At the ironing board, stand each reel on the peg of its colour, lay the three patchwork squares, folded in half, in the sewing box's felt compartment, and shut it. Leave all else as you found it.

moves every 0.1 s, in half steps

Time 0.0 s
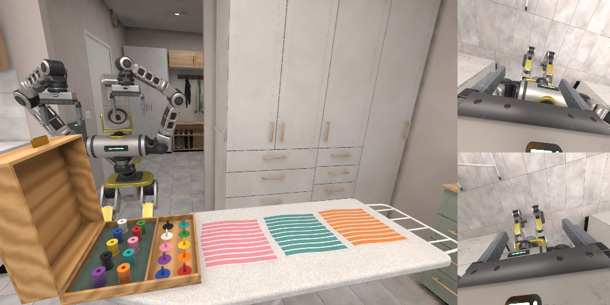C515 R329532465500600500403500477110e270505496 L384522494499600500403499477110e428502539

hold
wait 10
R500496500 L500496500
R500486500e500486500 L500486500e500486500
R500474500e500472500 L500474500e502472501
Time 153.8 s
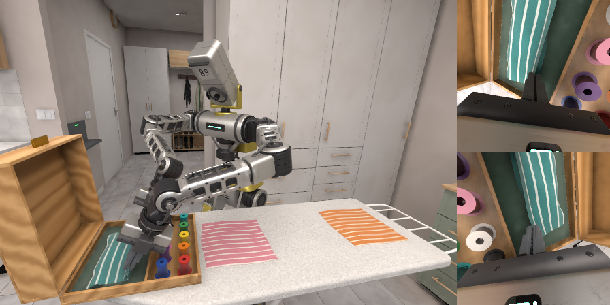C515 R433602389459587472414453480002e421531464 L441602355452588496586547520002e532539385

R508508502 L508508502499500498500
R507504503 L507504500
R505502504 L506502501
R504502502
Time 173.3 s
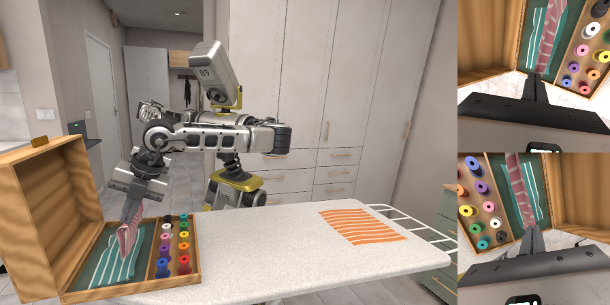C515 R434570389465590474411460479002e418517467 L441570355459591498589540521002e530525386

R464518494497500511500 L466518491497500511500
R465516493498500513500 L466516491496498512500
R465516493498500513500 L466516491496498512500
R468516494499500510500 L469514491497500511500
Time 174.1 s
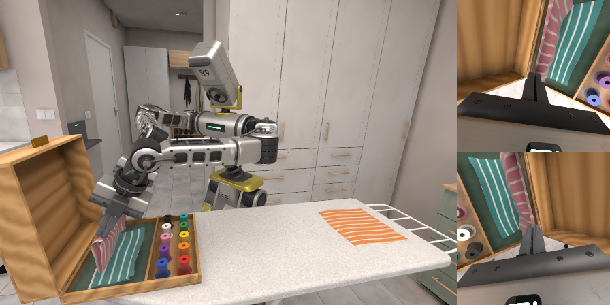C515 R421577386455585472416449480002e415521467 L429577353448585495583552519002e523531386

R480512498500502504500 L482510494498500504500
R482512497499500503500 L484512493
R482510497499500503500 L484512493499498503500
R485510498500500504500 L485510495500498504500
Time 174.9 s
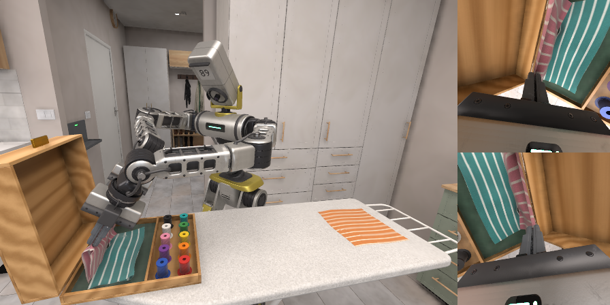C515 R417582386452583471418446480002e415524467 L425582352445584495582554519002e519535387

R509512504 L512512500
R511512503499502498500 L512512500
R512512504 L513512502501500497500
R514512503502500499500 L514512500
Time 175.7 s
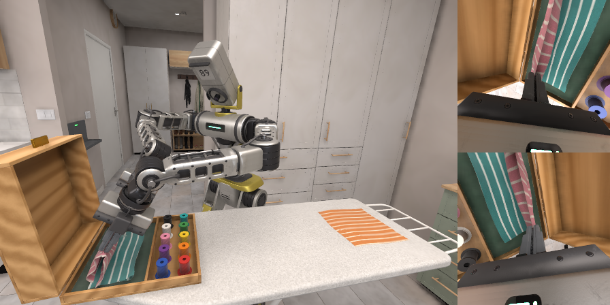C515 R422586387454584471417447480002e416525466 L430587353447585495583553519002e524535386

R517510504 L517510501501500497500
R515510505502500499500 L518510503
R515510505 L517510501499500498500
R515510505502502499500 L515510502
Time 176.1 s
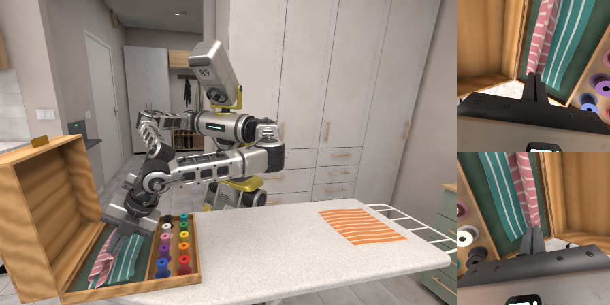C515 R425588387455584471417448480002e417526465 L433588353448585495583552519002e527536386

R513512506501502497500 L515512502501500497500
R512512504 L514512500
R512512504502500499500 L514512500
R515514505502500499500 L514512500499498498500
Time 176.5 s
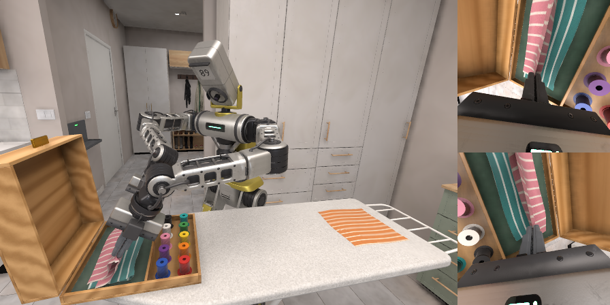C515 R428591388456585472416450480002e418528465 L436591354449586496584551519002e530537386

R514514503 L514514500
R512514504502500499500 L514514500501500497500
R512514504 L514514500501500497500
R512514504501500497500 L514514500
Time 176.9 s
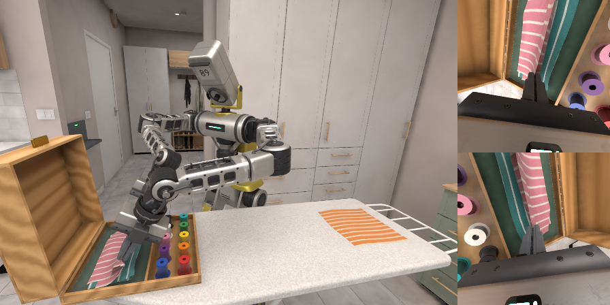C515 R431594389456586472416450480002e419529464 L439594355450587496585550520002e532538385

R512516504 L513516502
R510516505 L513516502499500498500
R509516504502500499500 L512514500500500496500
R509514504 L512514500
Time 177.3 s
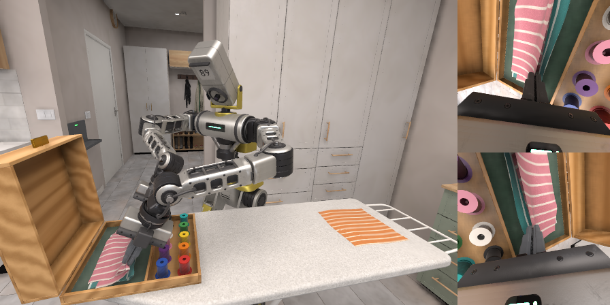C515 R433598389458586472415451479002e419531464 L441598355452587496585548520002e533539385

R509514504501502497500 L512514500
R511514503 L512514500
R511512503502500499500 L511510498
R509508504502500499500 L510508501501500497500
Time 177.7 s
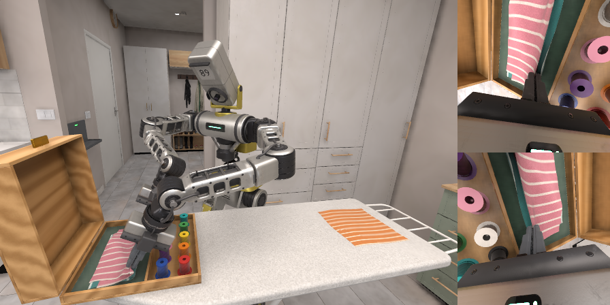C515 R435600390458587473414453480002e420533463 L443600356452588496586548520002e535540385

R508506505 L510506501
R508504505 L509504499
R507502503 L506502499
R506502501 L506500499
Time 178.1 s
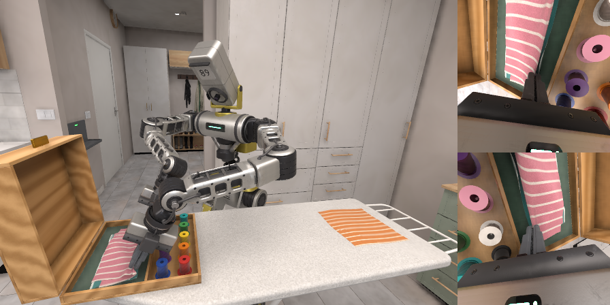C515 R436601390459587473414453480002e421533463 L444601356453588497586547520002e535541386

hold
R501500502
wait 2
R501500502500500500514 L501498497500498500514
L502498496
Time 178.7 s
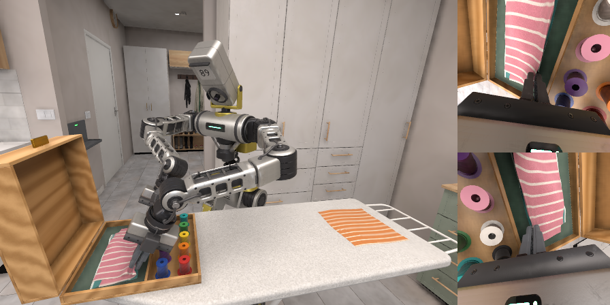C515 R436601390459587473414453480002e421534463 L444601356453588497586547520004e536541385

R500500500
L501498502499498498500
R504496500 L504496502
R507492500 L508494502500500500500
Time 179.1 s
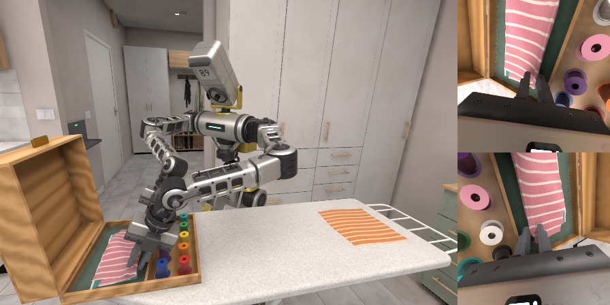C515 R437601390459587473414453480016e421533463 L445601356453588496586546521016e536540385

R510492501 L510492501
R510492501 L508492502
R508490502e503488498 L508490502e506498499
R508488502 L509488504e508486497
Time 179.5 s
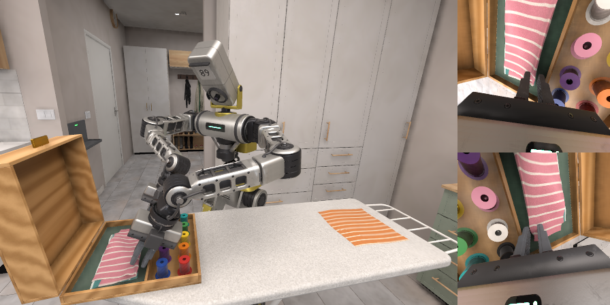C515 R439599391459587473414453480016e421532463 L447599356453588496586547521016e539539385

R509488504 L509488504
R509488504 L508488502
R508486502 L508488502
R510486501 L508488502
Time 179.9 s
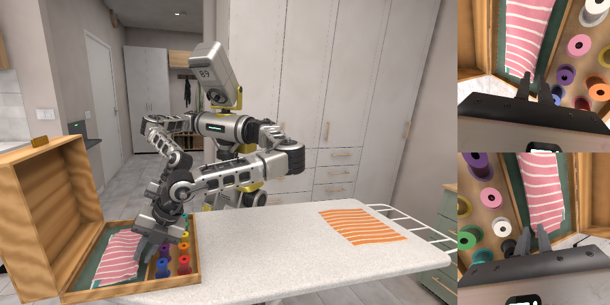C515 R441596391459587473414453480016e422531463 L449596357453588496586547521016e541537385

R510482501502500496500 L508482502501500497500
R508476502502500492500 L509476504502500492500
R507474503501500490500 L508474502501500490500
R508474502502500492500e497482502 L508474502502500492500
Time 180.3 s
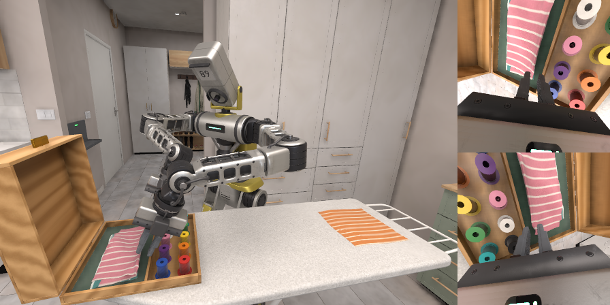C515 R443591392463589473412457479016e421529463 L451591357457590496588543521016e541534385

R510474501502500492500 L508474502504500491500
R510474501503500489519 L508472502503500489519
R511470503505500481500 L512470504505500481500
R515464505506500472500 L517464504506500472500
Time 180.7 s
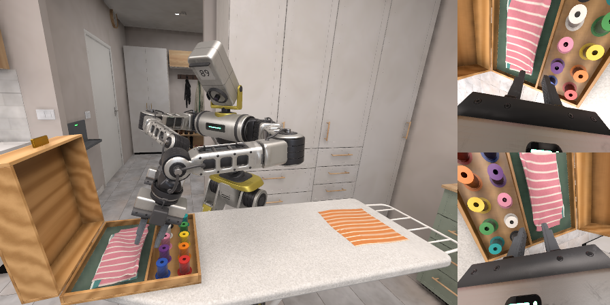C515 R445585392472593476408467478035e419526464 L453585358466594499592533522035e539530385

R518462506507500470500 L519464505507500470500
R517466504506500472500 L517466504505500471500
R512480500503500482500 L511478503503500482500
R504494500
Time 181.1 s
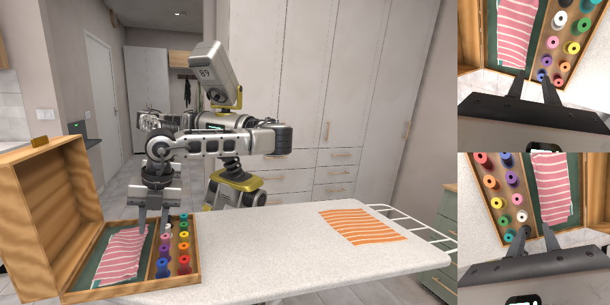C515 R448578393490597480404486477035e416525466 L456578359485599503596514523035e531525386

L502500499502500499500
R500500500
hold
hold
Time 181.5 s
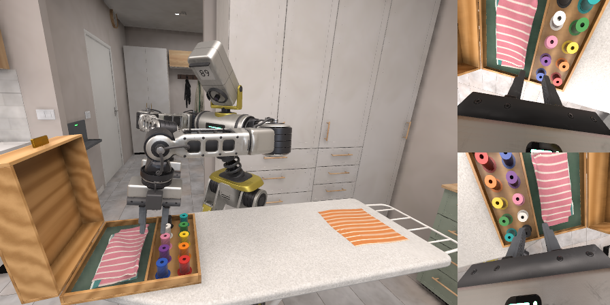C515 R448578393491597480404486477035e416525466 L457578359485599504596514523035e531525386

hold
B500500504
B500500511
B500500519
B500500526
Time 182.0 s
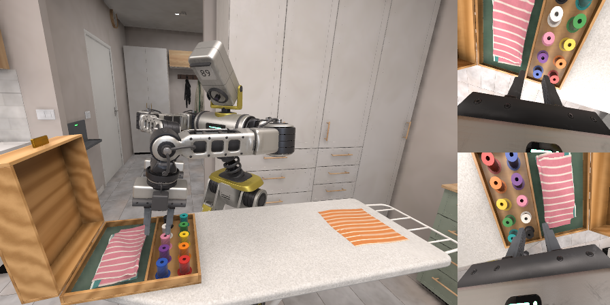C515 R452578391491597479404486474035e417525463 L461578357485599503596514526035e534525387

R502500499 L502500499 B500500533
B500500540
B500500546
L502500499 B500500552
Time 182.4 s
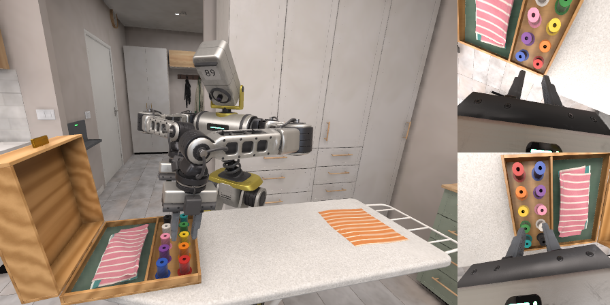C515 R466578386494597479408486463035e423525453 L479578353485599501592514537035e548525391

R502500499 B500500558
L503500501 B500500563
B500500568
B500500572
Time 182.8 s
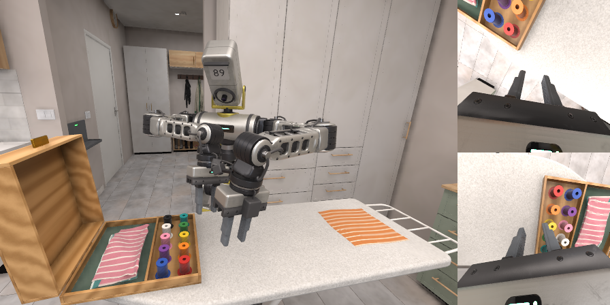C515 R489578381498597478417486446035e435525439 L509578352485599498583514554035e570525402

B500500576
B500500578
L502500500 B500500580
B500500581
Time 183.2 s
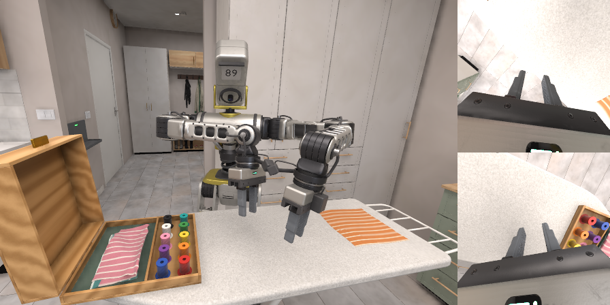C515 R515578381503598478430486430035e452525425 L540578356485599495570514570035e592525421

B500500582
B500500583
B500500582
B500500580
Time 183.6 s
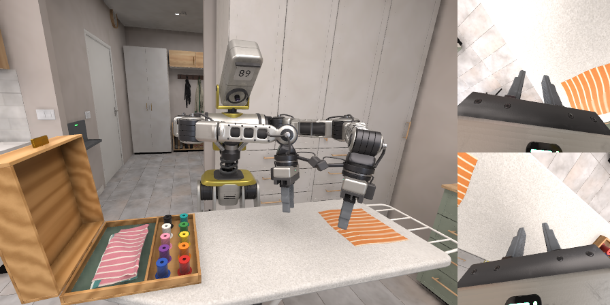C515 R546578388508598479450486415035e474525415 L577578371487599492550514586035e610525446

B500500578
B500500575
B500500572
L498500499 B500500568
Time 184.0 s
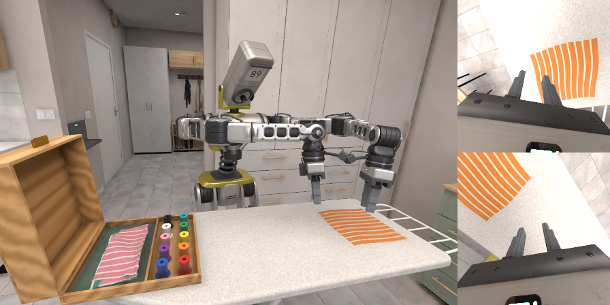C515 R575578404513598482474486405035e496525411 L609578395490599489526514596035e621525473

B500500563
B500500558
B500500552
B500500546
